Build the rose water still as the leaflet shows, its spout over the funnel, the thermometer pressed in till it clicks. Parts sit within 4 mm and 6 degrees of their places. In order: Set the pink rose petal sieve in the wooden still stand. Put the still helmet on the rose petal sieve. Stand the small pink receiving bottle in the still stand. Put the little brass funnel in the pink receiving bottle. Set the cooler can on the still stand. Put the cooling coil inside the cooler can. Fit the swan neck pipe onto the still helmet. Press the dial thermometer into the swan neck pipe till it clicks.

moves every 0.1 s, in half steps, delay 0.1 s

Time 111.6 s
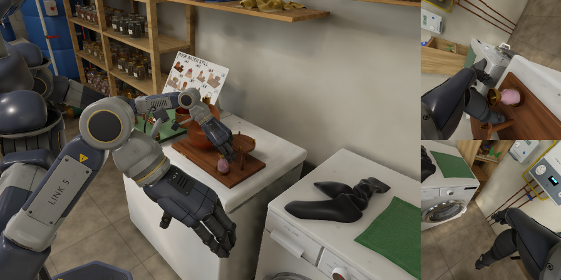C532 R496600334504600503596497471096t515488623i521606624m504606625r487607622l472604602e424604307 L515651470536590525445499584095t515508624i524398626m506398626r490459563l479461557e414626503

Lt500504499i500496499r500500502l500500502
Lr500500502
Lm500499500
Lr500501501l501500501
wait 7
L497490501
L497476501
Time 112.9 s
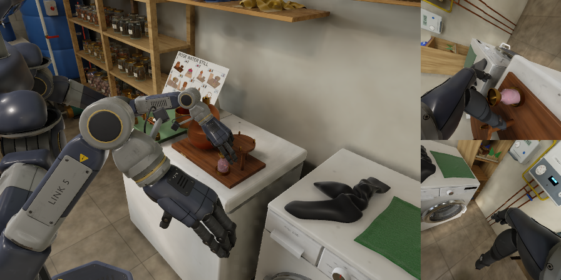C532 R496600334504600503596497471096t515488623i521606624m504606625r487607622l472604602e424604307 L515651470536590525445499584096t515513623i524396625m506394626r490460566l479461560e415626503

L493456505
L481436515500498500500
L465426531500496500500
L445428547501496498500
L431438560501494498500e467498548
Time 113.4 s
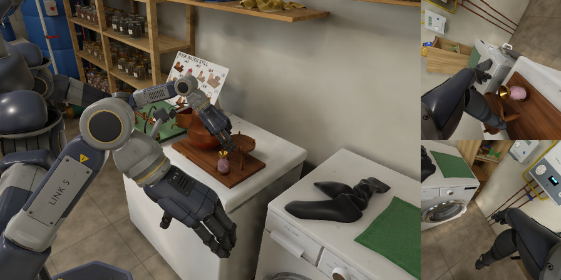C532 R496600334504600503596497471096t515488623i521606624m504606625r487607622l472604602e424604307 L510637475536590526444499583096t515513623i524396625m506394626r490460566l479461560e413623509

L425448566501494498500e460502549
L421456569501494498500e455506544
L421462571500492500500
L422466576502492501500
L426470581503492499500
